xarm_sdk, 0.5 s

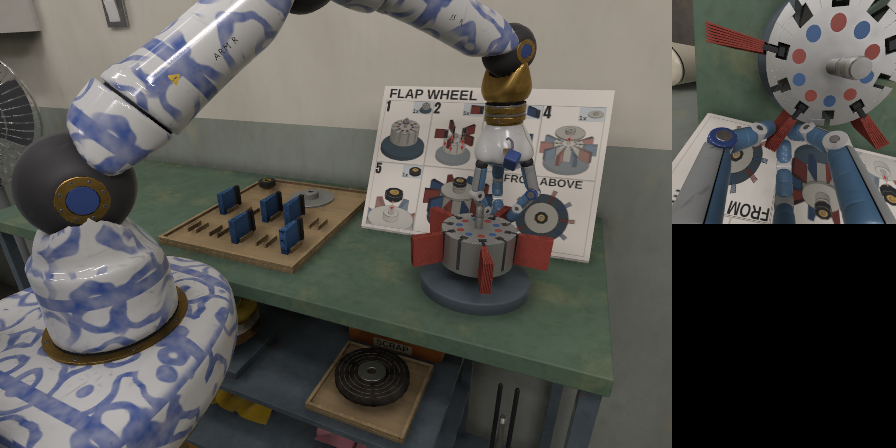R 521 -365 98, 0 -6 -100, 25 97 -5, 14, tips 0 -20 146, 9 7 145, -12 7 145. Base. Camera -208 -443 411, 80 42 -43, 45 -89 -5
arm.set_servo_cartesian([521.4, -365.4, 98.2, -177.0, 1.0, 165.5])
arm.set_gripper_position(86)
arm.move_thumb(0.0, -19.5, 146.5)
arm.move_index(9.5, 7.1, 145.0)
arm.move_middle(-12.2, 7.0, 145.0)
base.move(0.0, 0.0, 0.0)

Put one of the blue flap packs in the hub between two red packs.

arm.set_servo_cartesian([508.7, -312.8, 142.2, -177.9, 1.9, 147.5])
arm.set_gripper_position(194)
arm.move_thumb(0.0, -24.2, 146.5)
arm.move_index(21.1, 12.2, 146.4)
arm.move_middle(-20.4, 11.3, 146.0)
base.move(0.1, 0.0, 0.0)
